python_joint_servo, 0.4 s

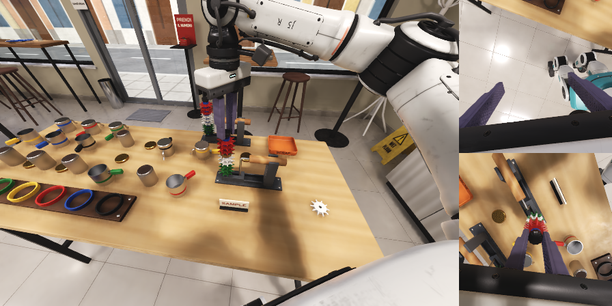R joints 109 28 -89 83 -74 102 -150, 494 -133 1062, 0 0 -100, -45 89 0, 27. L joints 21 141 12 102 -32 107 -163, 255 360 1240, 0 0 -100, 0 -100 0, 128. Torso joints 334. Base. Head -19 42. Camera 149 -27 1309, 70 -24 -67, -32 -95 0
right.servo_j([1.910, 0.482, -1.557, 1.442, -1.289, 1.777, -2.620])
right.gripper.move(0.027)
left.servo_j([0.359, 2.459, 0.202, 1.784, -0.562, 1.874, -2.837])
left.gripper.move(0.128)
torso.move(0.334)
base.move(0.000, 0.000, 0.000)
head.move(-0.328, 0.740)

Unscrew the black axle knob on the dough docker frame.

right.servo_j([1.911, 0.481, -1.557, 1.440, -1.289, 1.778, -2.620])
right.gripper.move(0.042)
